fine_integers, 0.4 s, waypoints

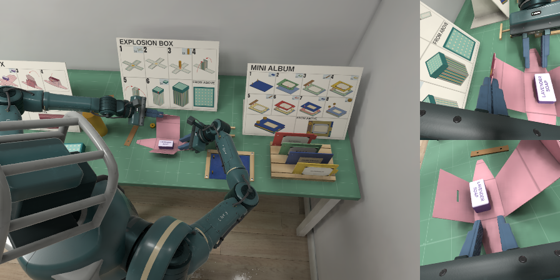R 497 18 17, -23 72 -66, 95 31 1, 26. L 540 134 101, 54 -62 -57, -83 -27 -49, 0. Base. Camera -4 -377 1056, 46 24 -85, 43 -90 -3
49679,1808,1656,-13892,-19267,-6418,2642,54029,13369,10133,19850,-18329,14039,46,0,0,0

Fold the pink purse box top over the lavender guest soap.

49567,1756,1067,-13951,-19328,-6319,2642,53598,13215,9569,19168,-20422,16899,10,9,-10,-2
